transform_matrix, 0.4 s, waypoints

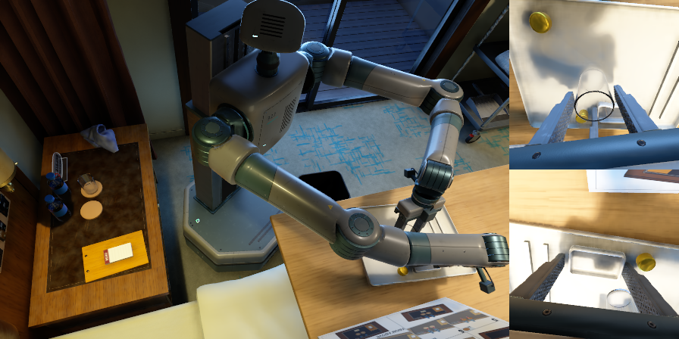R 740 26 802, -15 14 -98, -67 -74 0, 98. L 640 32 840, 22 -13 -97, 50 87 0, 67. Base. Camera 473 -632 1769, -30 47 -83, 76 64 9
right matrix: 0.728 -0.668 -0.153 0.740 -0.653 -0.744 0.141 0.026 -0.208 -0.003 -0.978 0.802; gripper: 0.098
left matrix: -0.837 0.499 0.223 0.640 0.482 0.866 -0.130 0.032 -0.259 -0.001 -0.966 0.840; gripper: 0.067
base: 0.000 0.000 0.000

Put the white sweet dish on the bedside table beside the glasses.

right matrix: 0.728 -0.668 -0.155 0.740 -0.653 -0.744 0.140 0.026 -0.209 0.000 -0.978 0.802; gripper: 0.082
left matrix: -0.833 0.505 0.226 0.640 0.489 0.863 -0.126 0.032 -0.259 0.005 -0.966 0.840; gripper: 0.048
